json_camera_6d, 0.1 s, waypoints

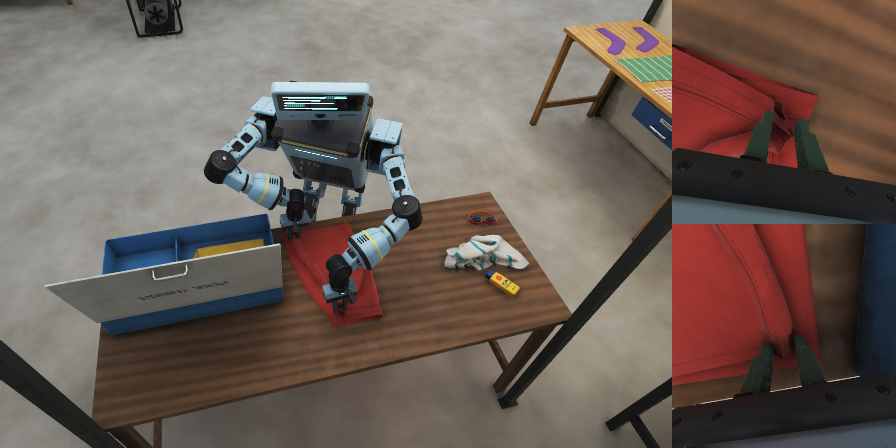R -178 49 1891, -11 67 73, -94 18 -30, 26. L 15 309 1639, 3 77 63, -95 23 -24, 26. Base. Camera 1488, 3 -66 -75
{"right": {"position": [-0.178, 0.049, 1.891], "rotation": [0.326, 0.720, -0.612, -0.939, 0.175, -0.295], "gripper": 0.026}, "left": {"position": [0.015, 0.309, 1.639], "rotation": [0.325, 0.592, -0.737, -0.945, 0.225, -0.236], "gripper": 0.026}, "base": [0.000, 0.000, 0.000]}

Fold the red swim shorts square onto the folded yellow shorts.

{"right": {"position": [-0.179, 0.049, 1.891], "rotation": [0.327, 0.721, -0.612, -0.939, 0.175, -0.295], "gripper": 0.026}, "left": {"position": [0.016, 0.310, 1.639], "rotation": [0.334, 0.590, -0.735, -0.942, 0.226, -0.247], "gripper": 0.026}, "base": [0.000, 0.000, 0.000]}
